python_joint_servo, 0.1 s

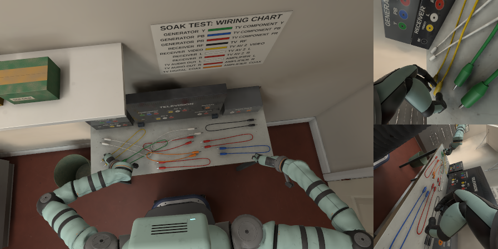R joints 89 126 -113 129 146 -28 -98, 349 -401 125, 39 -12 -91, 29 96 0, 8, tips 14 25 91, 15 54 92, 5 37 62. L joints 51 61 -70 123 74 -138 146, 418 307 6, -14 39 -91, -87 -49 -7, 8, tips 15 -25 90, 15 -54 91, 6 -36 62. Torso joints 200. Base. Camera 224 -50 1218, 28 -4 -96, -12 -99 0
right.servo_j([1.551, 2.206, -1.972, 2.250, 2.542, -0.482, -1.702])
right.gripper.move(0.008)
right.move_thumb(0.014, 0.025, 0.091)
right.move_index(0.015, 0.054, 0.092)
right.move_middle(0.005, 0.037, 0.062)
left.servo_j([0.884, 1.065, -1.218, 2.144, 1.291, -2.413, 2.556])
left.gripper.move(0.008)
left.move_thumb(0.015, -0.025, 0.090)
left.move_index(0.015, -0.054, 0.091)
left.move_middle(0.006, -0.036, 0.062)
torso.move(0.200)
base.move(0.000, 0.000, 0.000)

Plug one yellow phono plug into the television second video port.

right.move_thumb(0.015, 0.025, 0.091)
left.servo_j([0.869, 1.050, -1.229, 2.145, 1.281, -2.425, 2.579])
left.move_index(0.015, -0.053, 0.091)
